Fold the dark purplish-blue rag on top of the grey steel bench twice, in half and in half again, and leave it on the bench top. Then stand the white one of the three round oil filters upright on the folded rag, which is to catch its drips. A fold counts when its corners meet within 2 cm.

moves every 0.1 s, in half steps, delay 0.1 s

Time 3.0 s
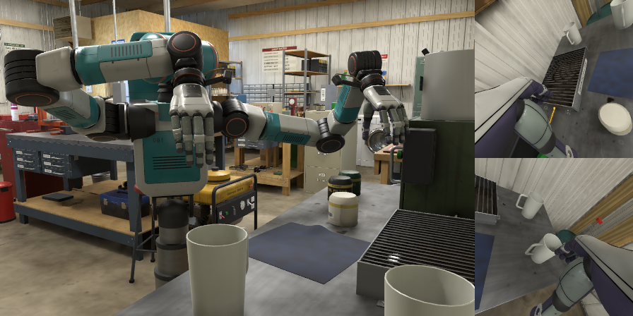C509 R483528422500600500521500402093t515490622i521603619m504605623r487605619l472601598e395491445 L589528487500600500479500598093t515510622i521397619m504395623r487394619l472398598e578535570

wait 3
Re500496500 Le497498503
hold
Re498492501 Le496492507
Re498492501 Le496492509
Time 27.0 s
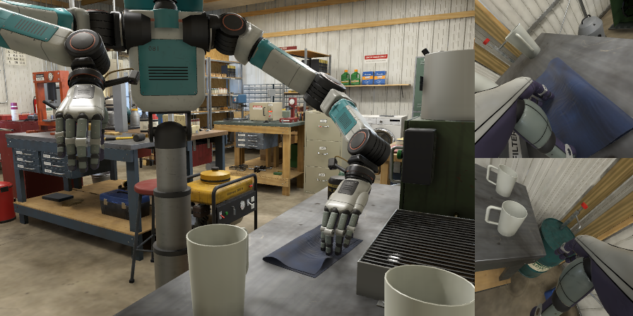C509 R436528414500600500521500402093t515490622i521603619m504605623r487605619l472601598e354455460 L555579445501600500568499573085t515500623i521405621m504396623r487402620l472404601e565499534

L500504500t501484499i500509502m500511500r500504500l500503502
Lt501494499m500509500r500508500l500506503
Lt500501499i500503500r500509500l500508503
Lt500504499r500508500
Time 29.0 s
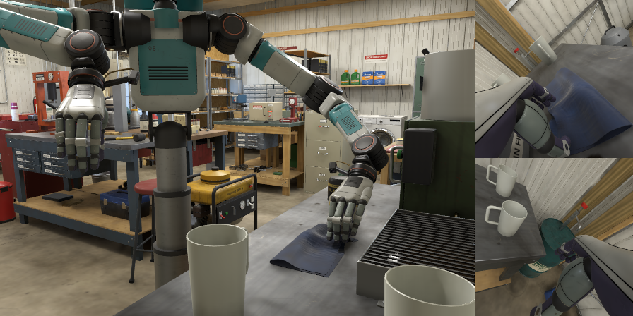C509 R436528414500600500521500402093t515490622i521603619m504605623r487605619l472601598e354455460 L557577449488598481554522581068t513493622i521410623m504410623r487410620l472410604e567500547

L507504522500480500500t503506501
L506506520500484502500t503506500
L503506513500490502500t503506500
hold
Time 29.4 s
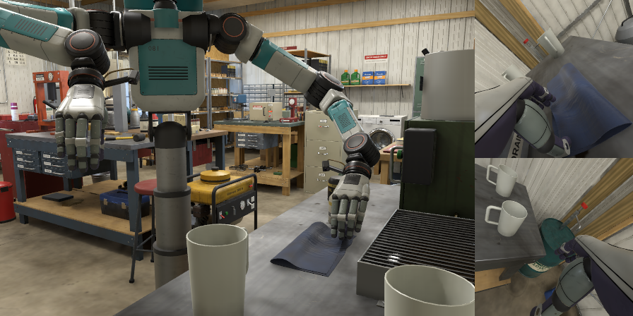C509 R436528414500600500521500402093t515490622i521603619m504605623r487605619l472601598e354455460 L558577453490598480544522587068t514494622i521410623m504410623r487410620l472410604e569497552

L499506504500498500500t503507500
hold
hold
L496490501504500499500
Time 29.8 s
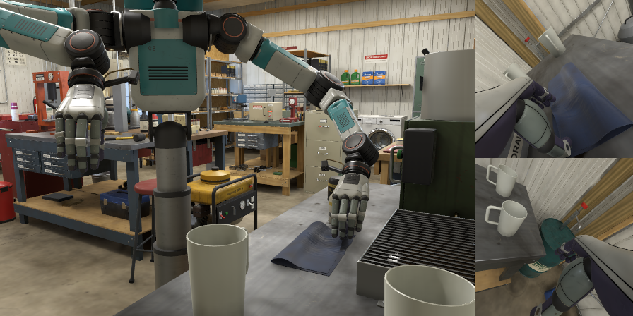C509 R436528414500600500521500402093t515490622i521603619m504605623r487605619l472601598e354455460 L558577453491598480543522588070t515495622i521410623m504410623r487410620l472410604e569497553

L490478498509500496500t503506499
L476478486514498493500t501502500
L461490481521498490500t499497500
L460500478521498490500t498495500e503484453
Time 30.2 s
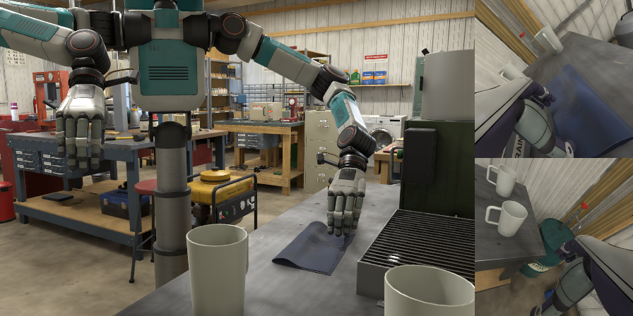C509 R436528414500600500521500402093t515490622i521603619m504605623r487605619l472601598e354455460 L554574451496600491543510590074t517499622i521410623m504410623r487410620l472410604e572491547

L467508482516498491500
L482514490
L493520496502498499500
L498524500
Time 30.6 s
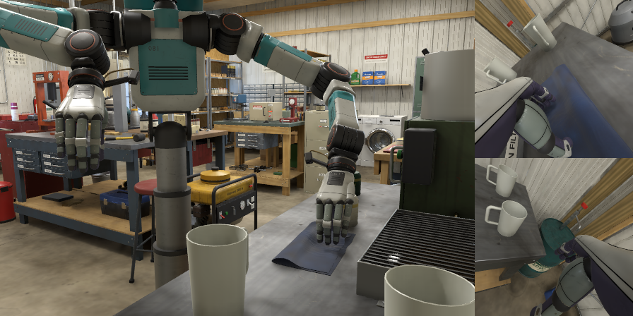C509 R436528414500600500521500402093t515490622i521603619m504605623r487605619l472601598e354455460 L549577448500600499542501591070t515495622i521410623m504410623r487410620l472410604e571492541

L498522501
L500514500
L500508502
hold
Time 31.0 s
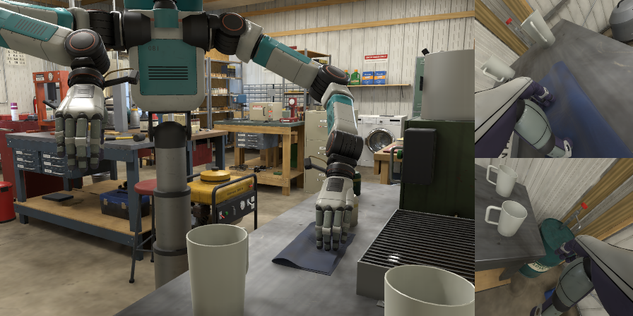C509 R436528415500600500521500402093t515490622i521603619m504605623r487605619l472601598e354455460 L549579448500600499542501591070t515495622i521410623m504410623r487410620l472410604e570493540

Lm500499499
L499508504500498502500
L492508508500486500500
L482508514500472500500t500499501
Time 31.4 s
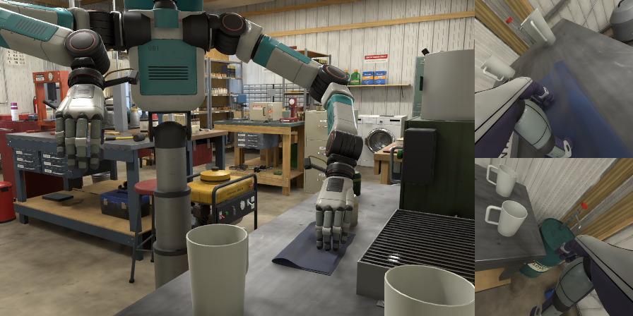C509 R436528414500600500521500402093t515490622i521603619m504605623r487605619l472601598e354455460 L549579449501600499538500593070t513495621i521410623m504409622r487410620l472410604e570493541

L475508519500464502500
L475508521498462501500
L475508519498462501500t505500501m500501501
L476508517500462502500t507500501
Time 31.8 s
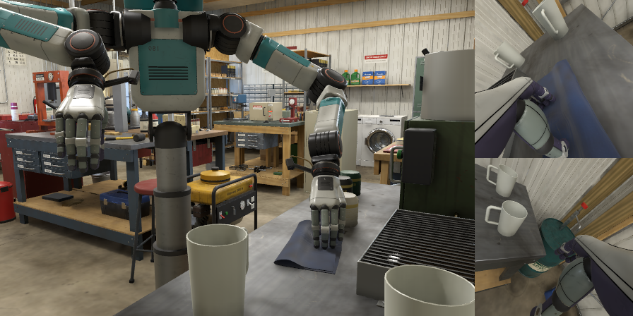C509 R436528414500600500521500402093t515490622i521603619m504605623r487605619l472601598e354455460 L544579452501600499512501599070t510494622i521410623m504409622r487410620l472410604e568497547

L476508515500460502500t508501501
L476508515498460501500t509501501
L474508516498462501500t509501500
L474508516498462500500t509501500m500501500
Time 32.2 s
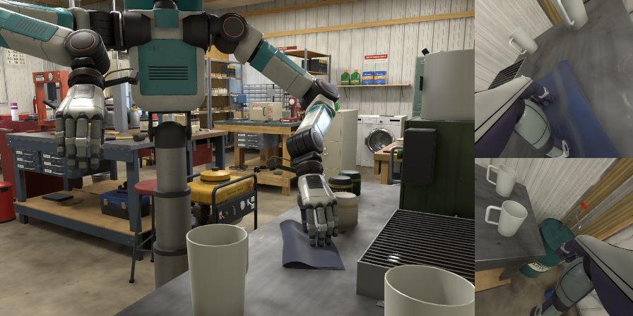C509 R436528414500600500521500402093t515490622i521603619m504605623r487605619l472601598e354455460 L539579454501600499484501599069t513494622i521410623m504410623r487410620l472410604e563505552

L474510514498460500500t509501500
L474508513500460502500
L474508513500462502500
L475508511498462500500t506503501
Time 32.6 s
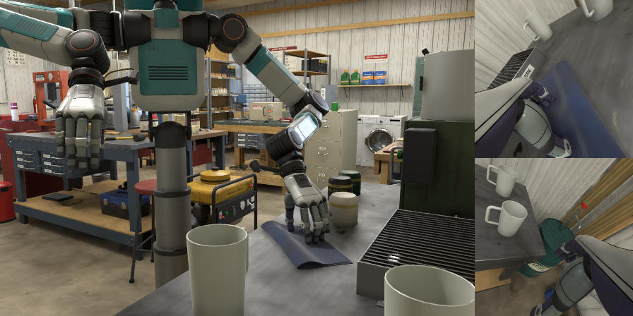C509 R436528414500600500521500402093t515490622i521603619m504605623r487605619l472601598e354455460 L534579456500600499457501590068t517493622i521410623m504410623r487410620l472410604e556514554

L477508511498460500500
L477508509498460500500t505503501
L478510507500462500500t504503501
L478510507500462500500
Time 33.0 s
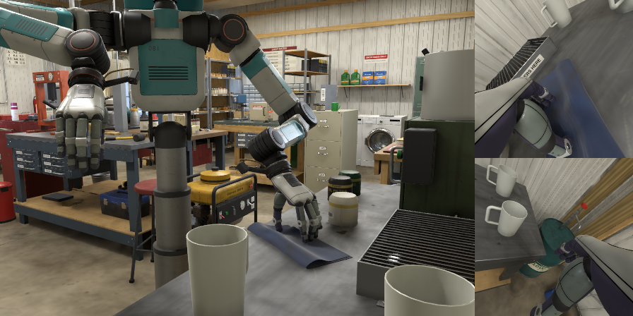C509 R436528414500600500521500402093t515490622i521603619m504605623r487605619l472601598e354455460 L530579458500600499433501574069t517494622i521410623m504410623r487410620l472410604e546522553

L475510509499462498500t504504500
L473510510499462498500e450530484
L471510510500462498500t504504500
L473508510500464498500
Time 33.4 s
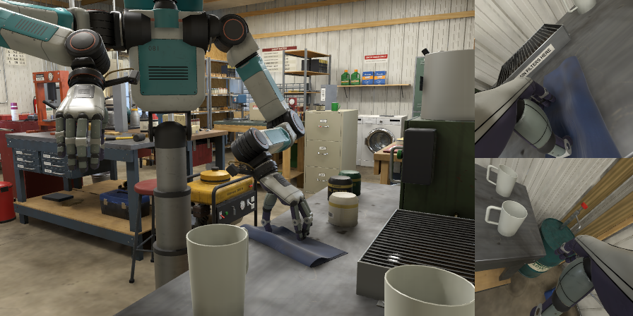C509 R436528414500600500521500402093t515490622i521603619m504605623r487605619l472601598e354455460 L525579459501600499415501553069t516494622i521410623m504410623r487410620l472410604e536528549

L482500508500478500500t503505501
L491494504
L498494501499498498500
Lt498499500
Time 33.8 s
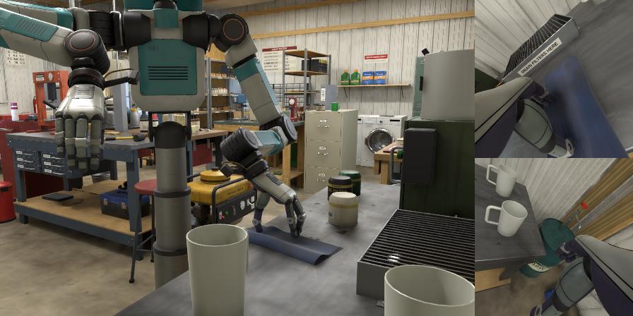C509 R436528414500600500521500402093t515490622i521603619m504605623r487605619l472601598e354455460 L523579460501600500410501544073t519498623i521410623m504410623r487410620l472410604e532530548

Lt496497499
hold
hold
L501508502501500502500
